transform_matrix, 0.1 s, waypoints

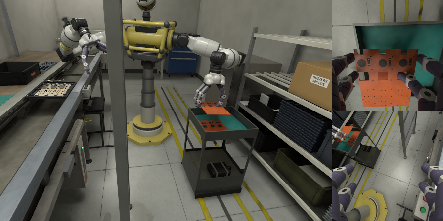R 651 -132 949, 23 61 -76, 73 -62 -28, 194, tips 29 -110 235, 29 109 235, -29 109 235, -29 -109 234. L 519 688 717, 6 1 -100, -41 91 -2, 172, tips 29 94 234, 29 -103 234, -29 -102 235, -29 41 237. Camera 1898 678 1287, -87 -21 -44, -26 96 5
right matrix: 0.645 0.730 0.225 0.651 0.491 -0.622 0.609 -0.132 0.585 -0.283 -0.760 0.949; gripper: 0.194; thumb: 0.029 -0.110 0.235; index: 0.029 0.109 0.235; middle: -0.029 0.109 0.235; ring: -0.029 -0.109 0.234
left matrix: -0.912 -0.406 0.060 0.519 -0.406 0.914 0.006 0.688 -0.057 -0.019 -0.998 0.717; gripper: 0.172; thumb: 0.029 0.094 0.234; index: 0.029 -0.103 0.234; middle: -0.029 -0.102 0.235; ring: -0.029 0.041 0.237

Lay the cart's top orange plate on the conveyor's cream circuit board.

right matrix: 0.756 0.602 0.257 0.660 0.390 -0.730 0.562 -0.129 0.526 -0.324 -0.786 0.945; index: 0.029 0.110 0.235; middle: -0.029 0.110 0.235; ring: -0.029 -0.109 0.235
left matrix: -0.958 -0.268 0.099 0.533 -0.268 0.963 0.004 0.625 -0.096 -0.022 -0.995 0.729; gripper: 0.158; thumb: 0.029 0.088 0.235; index: 0.029 -0.099 0.235; middle: -0.029 -0.088 0.237; ring: -0.029 0.032 0.235
